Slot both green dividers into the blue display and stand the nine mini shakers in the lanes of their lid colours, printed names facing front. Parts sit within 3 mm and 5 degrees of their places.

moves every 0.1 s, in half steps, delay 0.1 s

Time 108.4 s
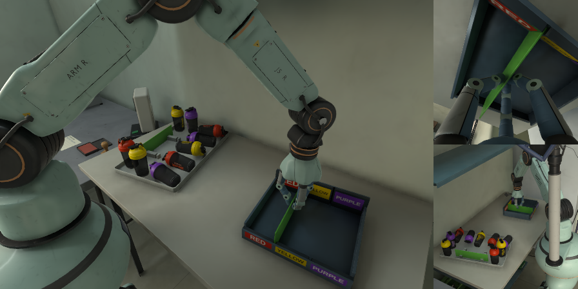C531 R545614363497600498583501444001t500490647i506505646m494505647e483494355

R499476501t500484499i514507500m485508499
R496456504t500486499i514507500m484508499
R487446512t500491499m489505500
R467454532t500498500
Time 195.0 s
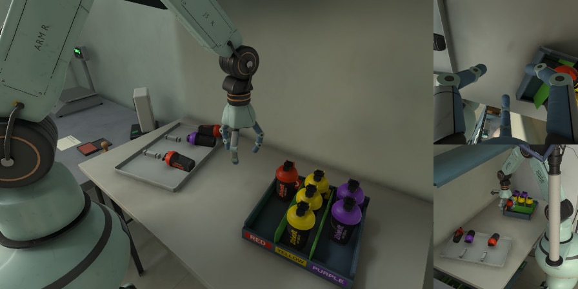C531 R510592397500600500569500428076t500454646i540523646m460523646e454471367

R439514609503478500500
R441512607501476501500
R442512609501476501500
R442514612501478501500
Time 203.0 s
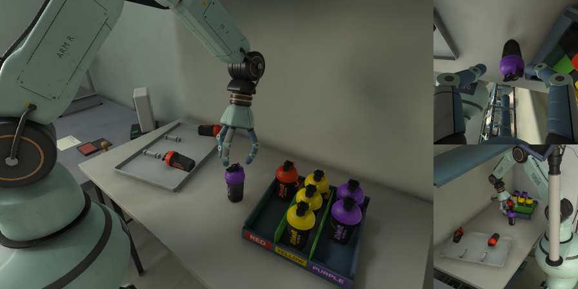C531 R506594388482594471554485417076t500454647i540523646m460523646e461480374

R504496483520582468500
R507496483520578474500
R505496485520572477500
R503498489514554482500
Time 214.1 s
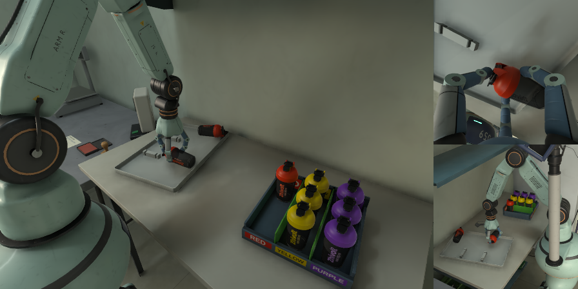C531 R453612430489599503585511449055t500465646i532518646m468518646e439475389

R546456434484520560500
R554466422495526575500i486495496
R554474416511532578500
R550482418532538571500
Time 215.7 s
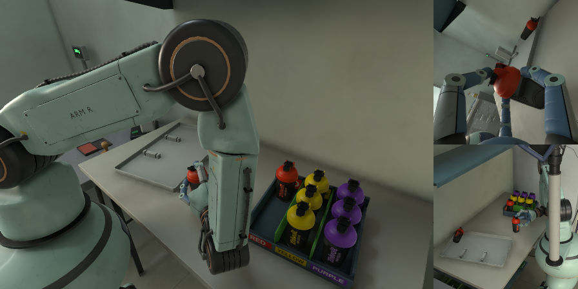C531 R482604382472499596500600501055t500466646i531519646m468518646e496518327

hold
R499502501
hold
hold
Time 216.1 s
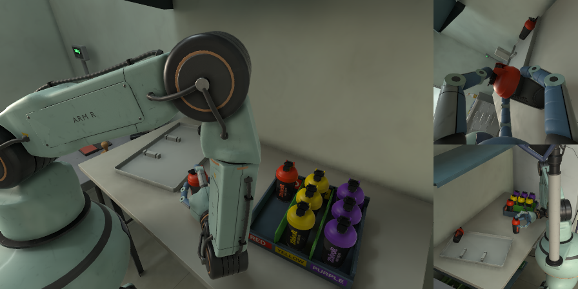C531 R482606382472499596499600501055t500465646i531518646m469518646e497520327

R501500499t500505499i493498498m508497498
Rt500501500i499500500m500500501
R500502497t500498500i502501500m498501500
R502500493t500496500i503502500m497502500
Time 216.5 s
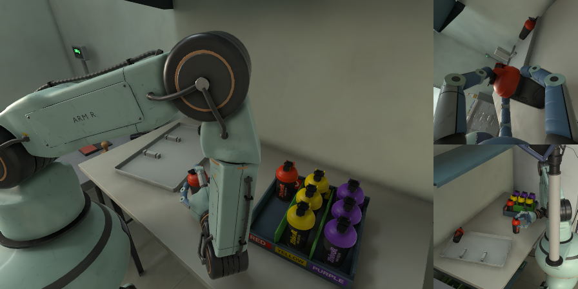C531 R482606381472499596499600501058t500464646i532518646m467518647e497520327

R510498472494494503500t500491500i507505500m493505500
R515494454487488506500t500491500i507505500m493505500
R515486457472476514500t500494500i505503500m495503500
R511478477454464520500i502501500m498501500
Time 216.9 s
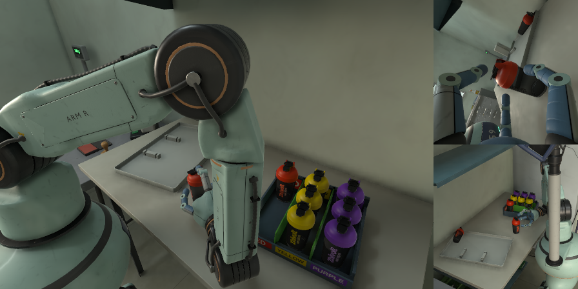C531 R484605374466505594496600494074t500455646i539522646m461522647e496518323

R507474496438458521500
R505472506428458519500
R502470511420464510500
R499470514415470498500
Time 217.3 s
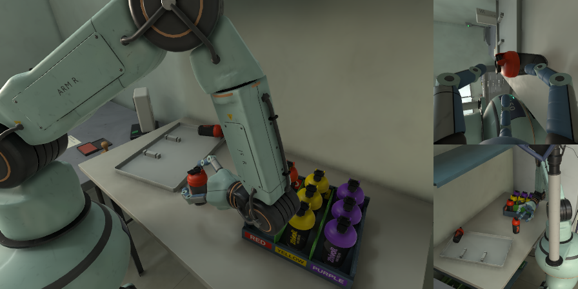C531 R484600373438538569491583446076t500454646i540523646m460523647e489500334

R495472518415478483500
R494474524418486469500
R490476528426498454500
R487480530438506440500
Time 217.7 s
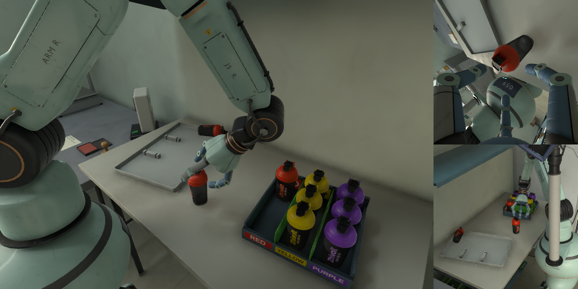C531 R483596376442578523510535407076t500454646i540523646m460523647e471480353

R484484530457512431500
R486490529475516428500
R489492523489514443500
R492496518499508463500
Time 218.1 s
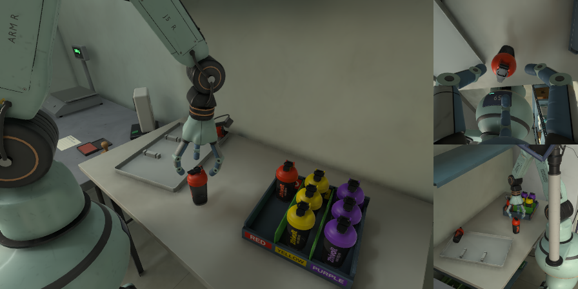C531 R481593382488599500509501400076t500454646i540523646m460523647e443464359

R498500510501504483500
R500500503500502494500
hold
hold
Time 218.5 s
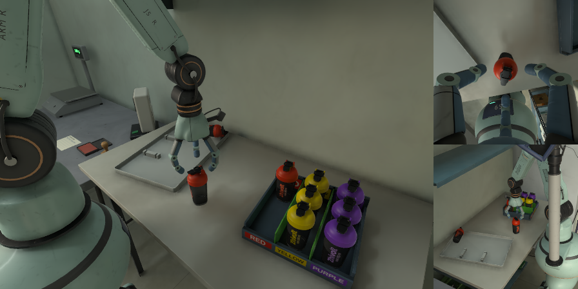C531 R481593384501600500506500400076t500454646i540523646m460523647e436461358

R499520499t500505500i496498500m504498500
R497540500
R499546501499500501500t500505500i496498500m504498500
R500544500t500505500i496498500m504498500
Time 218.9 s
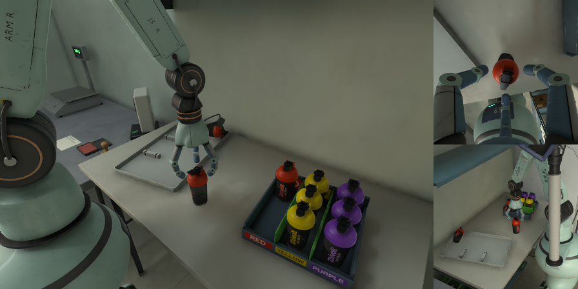C531 R480599383500600500506500400069t500458646i537521646m463521647e439462360

R500538500t500505500i496498500m504497500
R499530499t500505500i496498500m504497500
R499516499t500505500i496498500m505497500
Rt500505500i496498500m505498500
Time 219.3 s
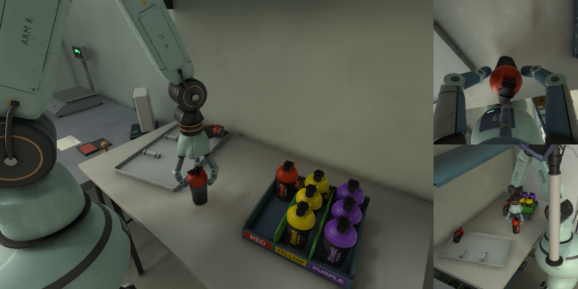C531 R480606383500600500506500400059t500464646i533519646m467519647e446466364

Rt500500501i499499500m501500500
Rt500504499i495497499m505497499
Rt500508498i489494497m511493497
Rt500512496i485492495m515491495
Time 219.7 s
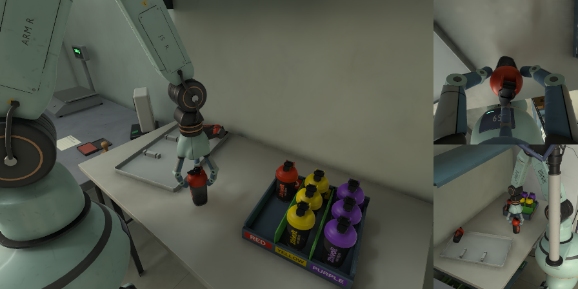C531 R480606383500600500506500400056t500465647i532518647m469518647e446466364

R501496501
R501474501
R504448499500498500500
R520424493500494500500t500510497
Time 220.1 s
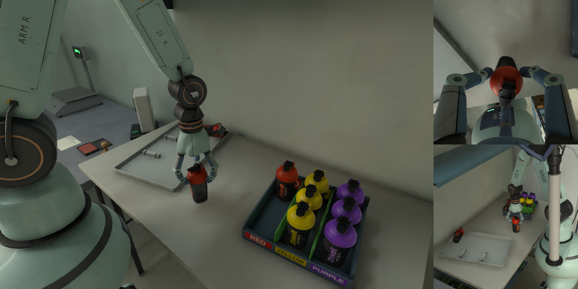C531 R481602384500600500506500400053t500467646i531518646m469518647e444465363

R543414485500486500500
R571428477500478500500
R591452469500470500500
R605476464499466501500
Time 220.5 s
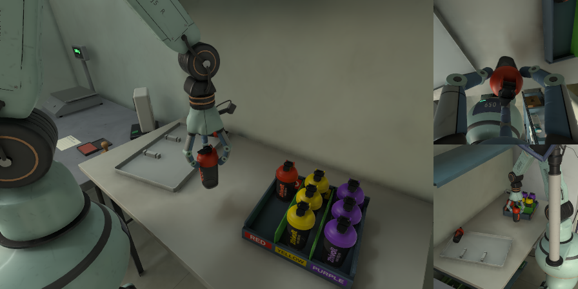C531 R492586380500600500519500402053t500467646i531518646m469518647e437461356

R610492463499466501500
R612500463500464500500
R608504465500464497500
R599516467499468499500
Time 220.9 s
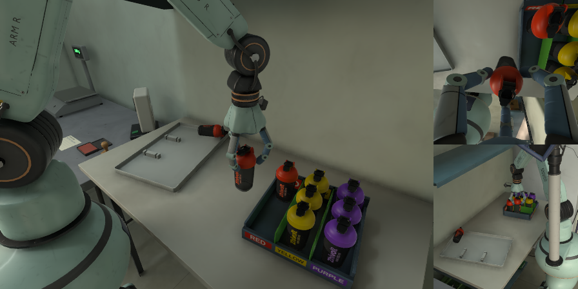C531 R516584372499600501544501410053t500467646i531518646m469518647e449466355

R587530471499472499500
R562548479500478497500
R536556486500488497500
R516554494499494499500
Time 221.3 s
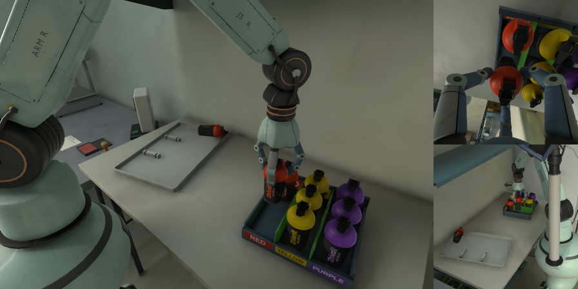C531 R532592366499600500560501420053t500467646i531518646m469518647e464475354

R506542497
R501524501
hold
hold
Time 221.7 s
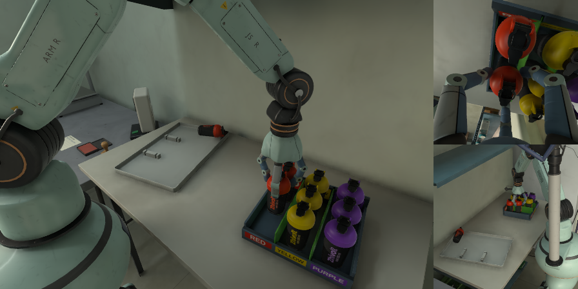C531 R534599365500600500561500421053t500467646i531518646m469518647e470479355

hold
R500510500501502499500
R501518501
R500516503
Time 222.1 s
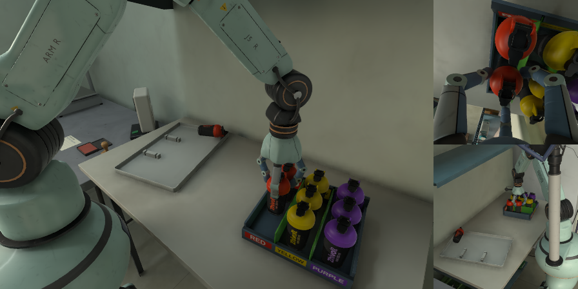C531 R534601366500600500561500421053t500467646i531518646m469518647e470480355

R500510503
R500504500
hold
hold
Rt500505498i493497498m507495498
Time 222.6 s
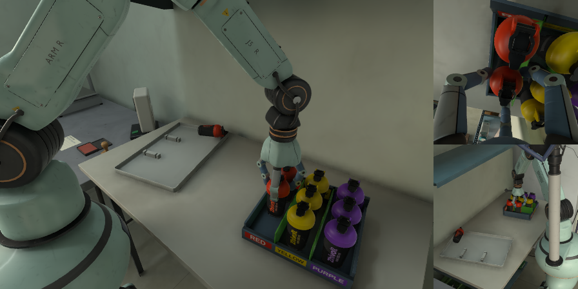C531 R534603366500600500561500421055t500466646i531518646m469518647e471481355

Rt500501500i499500500m501500500
Rt500498500i502501500m498501500
Rt500496500i503502500m497502500
Rt500489500i509505500m491505500
Rt500489500
Rt500493500i505503500m494503500
Rm498501500
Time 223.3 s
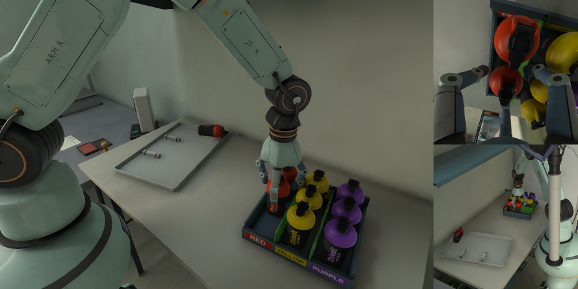C531 R534603366500600500561500421072t500456647i538522646m462522647e471481355

R499482501
R498450504499498499500
R493432519499484499500
R486432542500464500500
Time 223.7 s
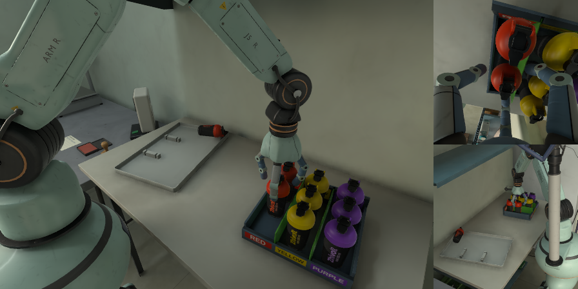C531 R534598366501600500561499421076t500454646i540523646m460523647e468478355

R478452568501442501500
R468484590501424501500
R463506603499412501500
R462514610500406500500
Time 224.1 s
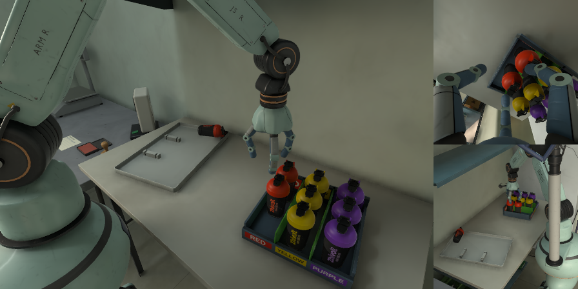C531 R529588380501600501588499452076t500454646i540523646m460523647e461474359

R459514610501404501500
R456514607501406501500
R452516608500406500500
R449516605500406500500
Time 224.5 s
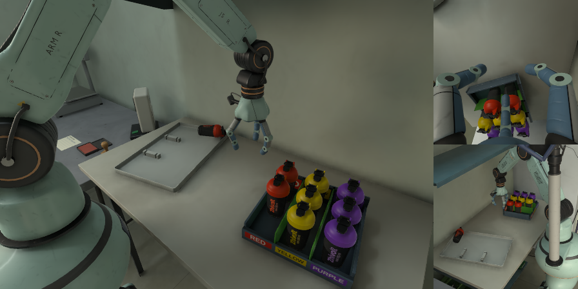C531 R520591404500600500598500522076t500454646i540523646m460523647e459476370

R445516600501406501500
R440516597501406501500
R434516594501406501500
R427516592501404501500
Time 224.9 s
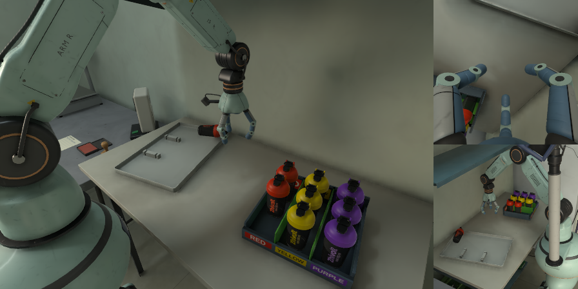C531 R508594426500600500560500580076t500454646i540523646m460523647e455479381

R426516591501404501500
R431516591501406501500
R443516595501408501500
R459514604501404501500
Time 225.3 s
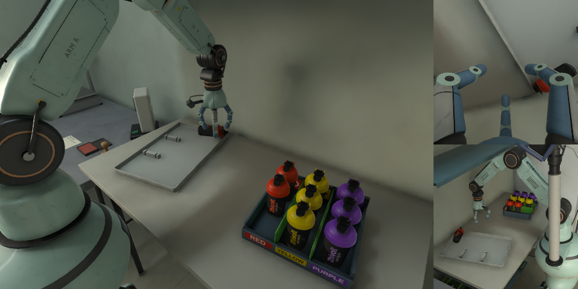C531 R492598446499600500492500600076t500454646i540523646m460523647e450483391

R484512608501406501500
R510510610501408501500
R526510598501416499500
R530510578501430499500
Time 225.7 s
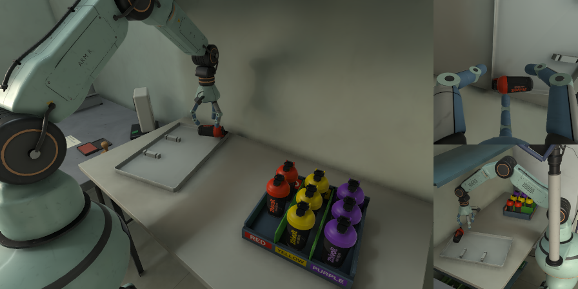C531 R487600469499600499429500571076t500454646i540523646m460523647e450496405

R525514555500450494500
R517526533496470487500
R506526516496486487500
R503514506
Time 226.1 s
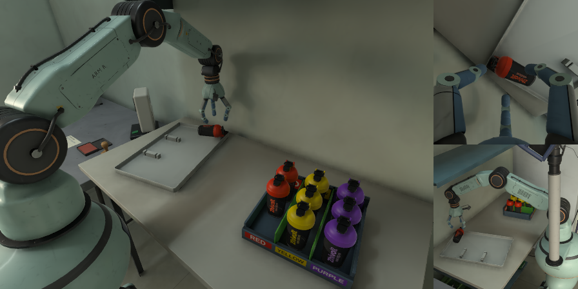C531 R493604482504600497407504537076t500454646i540523646m460523647e451510413

hold
R501500499
hold
R501510499499500499500t500505500i496497500m505498500
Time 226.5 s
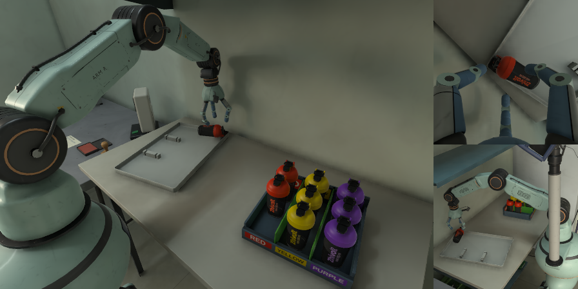C531 R493605483506600497407507535076t500454646i540523646m460523647e451511414

R503528497500500497500
R504542496500502497500t500505500i496498500m505497500
R504548496t500505500i496498500m504497500
R503544497t500505500i496498500m505497500
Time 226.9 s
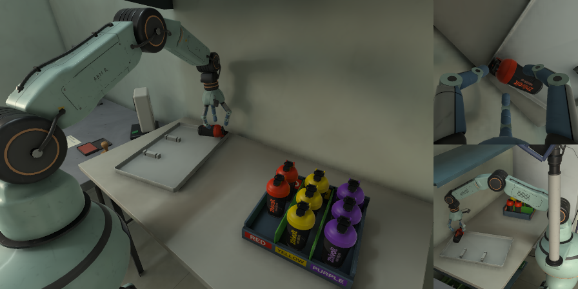C531 R494611482508600497407509536067t500459647i536521646m464521647e451513415

R503536497t500505500i496498500m505497500
R501524499t500505500i496498500m505497500
Rt500501500i499499500m502499499
Rt500504499i493496499m508497498
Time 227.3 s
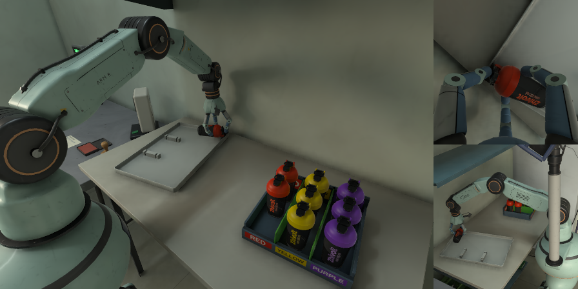C531 R495618482508600497407509536058t500464647i533519647m468518647e453517416

Rt500509498i488494497m513494496
Rt500511496i485492495m515492495
Rt500511497
Rt500510497
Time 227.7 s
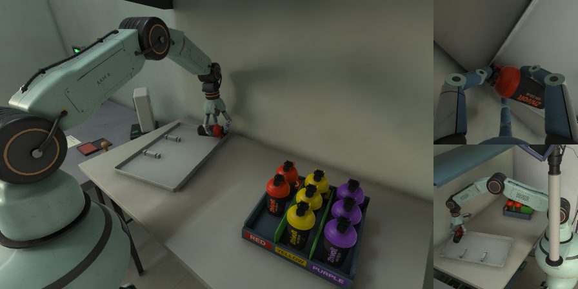C531 R494619482508600497407509536055t500465646i532518646m469517646e453517416

R499486499499500499500i486494496
R497458497496502498500
R496438487488506495500
R499434466474510492500
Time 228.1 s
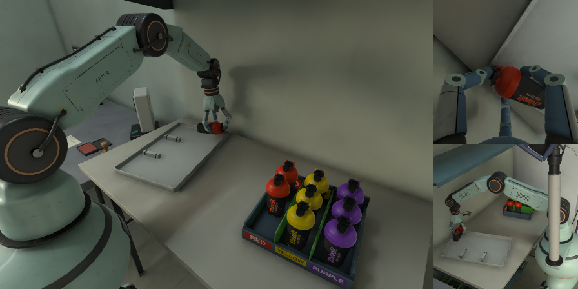C531 R494613481509599494408511537055t500465646i532518646m469517646e452515415

R500444441454516482500
R502454412438522470500m515494495
R503466395430522455500
R503474387432518440500
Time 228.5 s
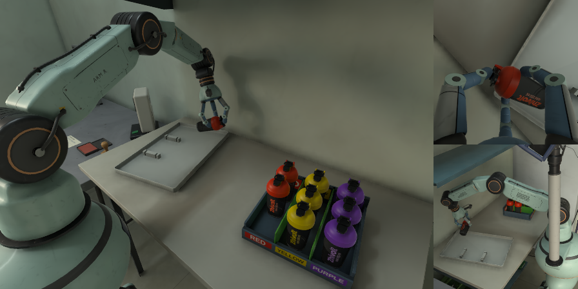C531 R495601465522588458417540540055t500465646i532518646m469517646e448514417

R502482385440508430500
R500488390451498428500
R501498397461488430500
R501506400471478432500
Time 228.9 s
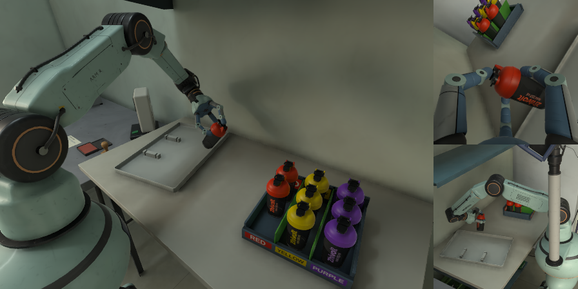C531 R496596440554545429452586518055t500466646i532518646m469517646e441514420

R499512406479472438500
R500518416487470447500
R501528435494474460500
R501538462498484477500
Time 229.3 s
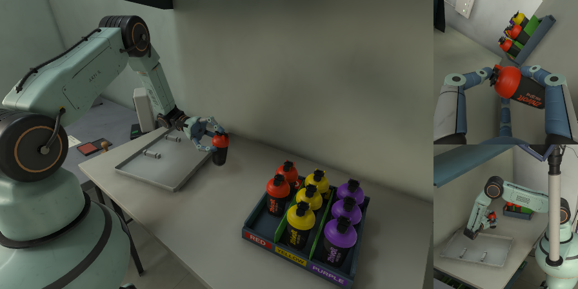C531 R497598422579507439492600500055t500466646i532518646m469518646e438516422

R500540482499494490500
R499532493
R499520499500500500500
R500508500
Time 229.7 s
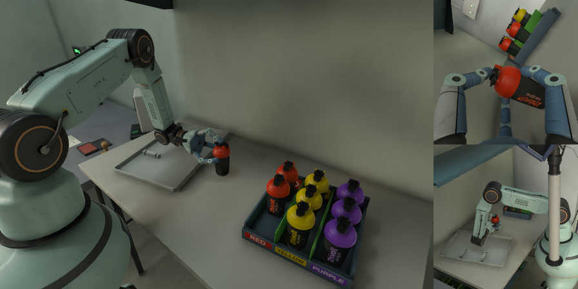C531 R497605418582500443500600500055t500465646i532518646m469517646e439524424

Ri485495496m515496496
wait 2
Rt500505499i492498499m508498499
R499504501t500499500i500499500m500499500
Rt500498500i502501500m498501500
R494502505t500497500i503503500m497503500
